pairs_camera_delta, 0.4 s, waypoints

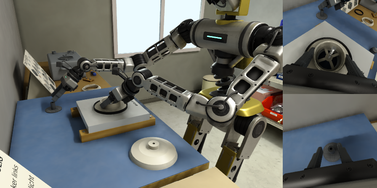R -412 13 1006, -67 74 -5, -44 -34 83, 44. L -130 32 905, -64 43 63, 56 -30 77, 85. Base. Camera 457, 1 -93 -37

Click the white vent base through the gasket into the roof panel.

R: position x=-2 y=+2 z=+1 rotation rx=+0.0 ry=+0.1 rz=-0.2 | L: position x=+0 y=+28 z=+10 rotation rx=-1.0 ry=+0.1 rz=-1.6 grip=-7 | base forward=+0 left=+0 turn_left=+0.0
